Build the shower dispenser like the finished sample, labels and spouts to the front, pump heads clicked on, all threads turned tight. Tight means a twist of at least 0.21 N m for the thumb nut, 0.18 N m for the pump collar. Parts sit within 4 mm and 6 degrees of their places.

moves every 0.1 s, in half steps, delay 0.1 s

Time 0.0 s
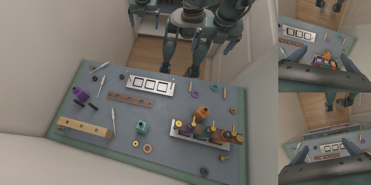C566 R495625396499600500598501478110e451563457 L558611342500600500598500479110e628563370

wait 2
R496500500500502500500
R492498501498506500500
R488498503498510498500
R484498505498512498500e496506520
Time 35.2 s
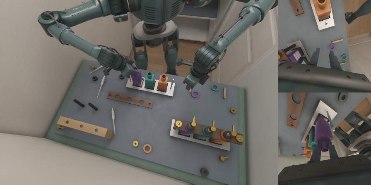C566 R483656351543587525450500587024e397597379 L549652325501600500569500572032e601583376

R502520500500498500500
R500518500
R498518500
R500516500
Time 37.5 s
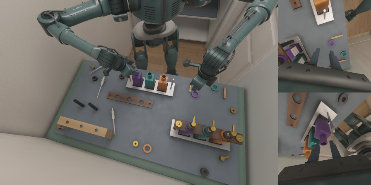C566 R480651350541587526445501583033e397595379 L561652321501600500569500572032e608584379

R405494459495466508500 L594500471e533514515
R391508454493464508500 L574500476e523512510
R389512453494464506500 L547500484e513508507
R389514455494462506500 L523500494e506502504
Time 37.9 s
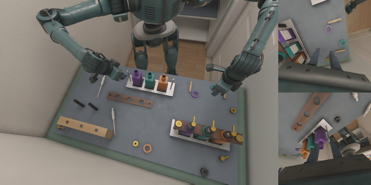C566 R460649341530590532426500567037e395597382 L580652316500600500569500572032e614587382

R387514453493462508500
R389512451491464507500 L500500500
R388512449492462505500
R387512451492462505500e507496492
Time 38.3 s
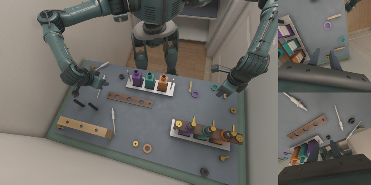C566 R435652331517593534410500544037e395598381 L582652316501600500569500572032e614587382

R389512451490464505500e509494489
R390510449490464503500
R392514450490462503500
R401524452490462503500
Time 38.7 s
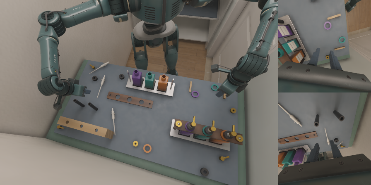C566 R411654321506595531402501518037e398598377 L582652316501600500569500572032e614587382

R413532459490466503500
R448540478494478502500
R482542495496490502500
R498528500
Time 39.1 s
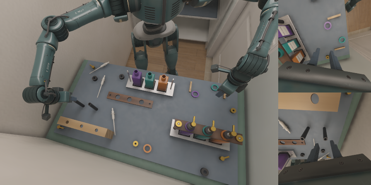C566 R396661314500596527400500497037e400601374 L581652316501600500569500572032e614587382

hold
hold
hold
hold
R500516504
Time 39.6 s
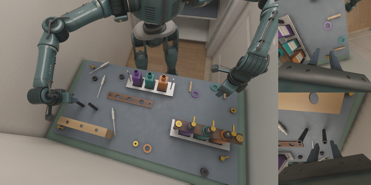C566 R396663314499597526400500497037e400601375 L581652316501600500569500572032e614587382

R499532510
R497540512
R499540510
R499534510
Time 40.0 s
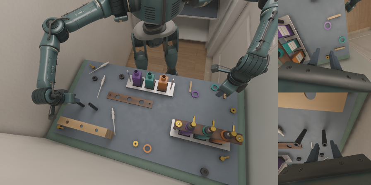C566 R395670316499597526400499497037e398604376 L581652316501600500569500572032e614587382

R500524506
R500512502
hold
hold
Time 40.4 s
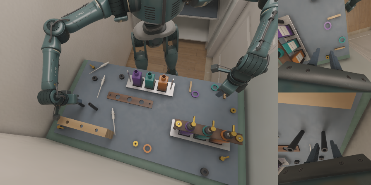C566 R395675317499597526400499497037e398605376 L581652316501600500569500572032e614587382

R500498500500500500477
hold
R500500500
hold
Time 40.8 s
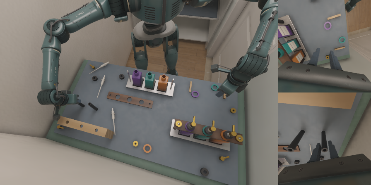C566 R395674317499597526400499497017e398605376 L581652316501600500569500572032e614587382

hold
hold
R500500500500500500495
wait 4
R500478500
R502452500e498480504
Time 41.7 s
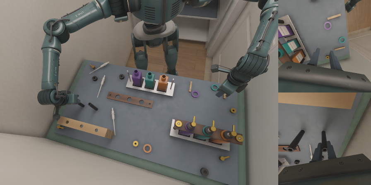C566 R395673317499597526400499497017e398604377 L581652316501600500569500572032e614587382

R518434503500502500500e498470506
R540428507
R571442512502504500500
R601460516502506500500
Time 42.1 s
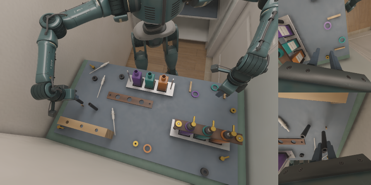C566 R404659319499597526400499499017e397599379 L581652316501600500569500572032e614587382

R617468519500508500500
R619470519500508498500
R617470519500506498500
R619470519502506498500e524474478
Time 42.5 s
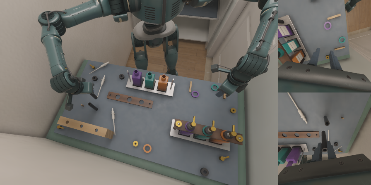C566 R430652323500597525400499504017e399596377 L581652316501600500569500572032e614587382

R619470517502506500500
R619470517500506500500
R617470517500506498500
R617470519500508498500
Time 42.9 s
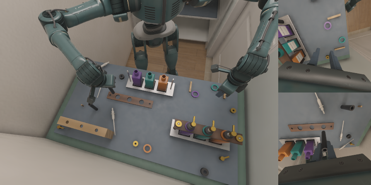C566 R457645327502597525400499508017e407590370 L581652316501600500569500572032e614587382

R617472519500508498500
R619470517500506498500e563470463
R617470517500506500500e569468465
R615470519500506500500e573472467
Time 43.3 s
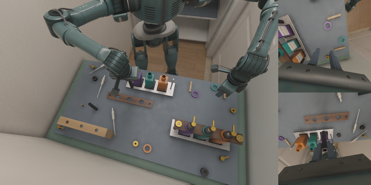C566 R483638331503597525401500514017e421584361 L581652316501600500569500572032e614587382

R615470519500506498500e579474470
R615470517500506498500
R615470517500506500500
R615472517500508500500
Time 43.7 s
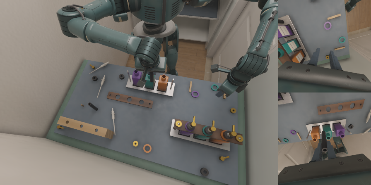C566 R509632335504597525402500518017e440579355 L581652316501600500569500572032e614587382

R613478519500506498500
R603488516500506498500
R565512509
R524534504
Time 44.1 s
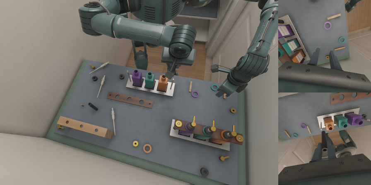C566 R530629338506597526402500522017e457577353 L582652316501600500569500572032e614587382

R500528500
hold
hold
R500500500
